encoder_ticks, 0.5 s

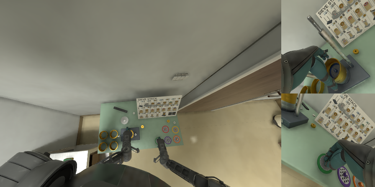R joints -1 33 -88 68 -67 -44 123, 152 -187 800, 9 -3 -99, 94 32 8, 3, tips 15 38 124, 24 54 125, 6 60 125, -10 42 57. L joints -36 13 -42 94 -62 -59 92, 146 107 913, -2 8 -100, -94 -33 -1, 93, tips 14 7 124, 24 -100 126, 6 -101 125, -10 -40 66. Torso joints 709. Base. Head 14 69. Camera 214 14 1847, 35 9 -93, 25 -97 0
2032,2429,1050,2820,1280,1550,3450,3,15,38,124,24,54,125,6,60,125,-10,42,57,1640,2195,1566,3117,1346,1379,3093,93,14,7,124,24,-100,126,6,-101,125,-10,-40,66,709,0,0,2048,2210,2830

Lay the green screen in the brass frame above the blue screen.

2025,2476,1047,2952,1349,1506,3349,0,16,51,120,22,49,124,6,52,122,-10,42,57,1536,2203,1518,3158,1251,1308,3198,94,15,8,124,24,-101,126,6,-101,125,-10,-41,65,708,0,0,2048,2210,2830
